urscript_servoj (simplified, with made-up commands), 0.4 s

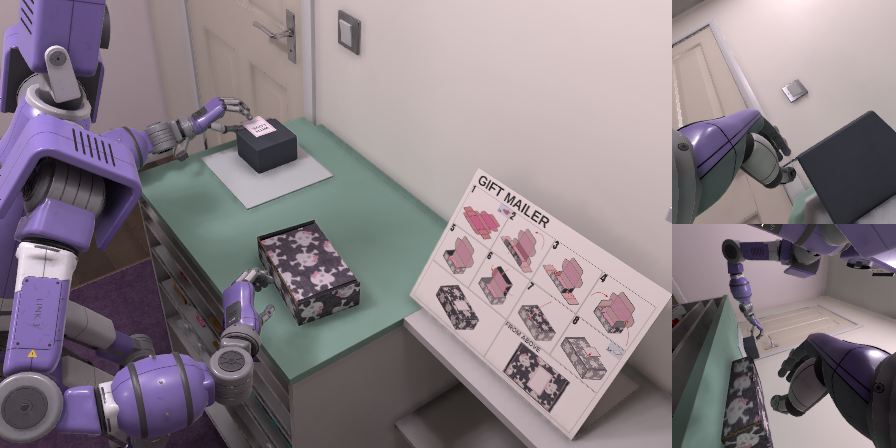R joints -13 47 24 114 141 -61 -135, 348 -249 915, 68 52 -51, -17 79 59, 29, tips 15 25 124, 21 68 126, 4 69 125, -13 69 122. L joints 7 22 23 102 -25 15 54, 489 416 886, 88 7 -47, -47 -4 -88, 17, tips 15 -31 124, 21 -63 125, 4 -63 125, -13 -62 122. Torso joints 424. Base. Camera 152 -1115 1817, 28 72 -64, 93 -36 1
right: servoj([-0.2212, 0.8225, 0.4134, 1.9871, 2.4646, -1.0636, -2.3551])
right: rq_move(178)
right: set_thumb([0.015, 0.025, 0.124])
right: set_index([0.021, 0.068, 0.126])
right: set_middle([0.004, 0.069, 0.125])
right: set_ring([-0.013, 0.069, 0.122])
left: servoj([0.1164, 0.3881, 0.4006, 1.7744, -0.4405, 0.2550, 0.9362])
left: rq_move(209)
left: set_thumb([0.015, -0.031, 0.124])
left: set_index([0.021, -0.063, 0.125])
left: set_middle([0.004, -0.063, 0.125])
left: set_ring([-0.013, -0.062, 0.122])
set_torso([0.424])
set_base([0.000, 0.000, 0.0000])

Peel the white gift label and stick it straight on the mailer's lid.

right: rq_move(179)
right: set_index([0.021, 0.069, 0.126])
left: servoj([0.1157, 0.3890, 0.4008, 1.7756, -0.4401, 0.2543, 0.9369])
left: rq_move(239)
left: set_thumb([0.015, -0.037, 0.124])
left: set_index([0.021, -0.057, 0.125])
left: set_middle([0.004, -0.055, 0.125])
left: set_ring([-0.013, -0.053, 0.122])
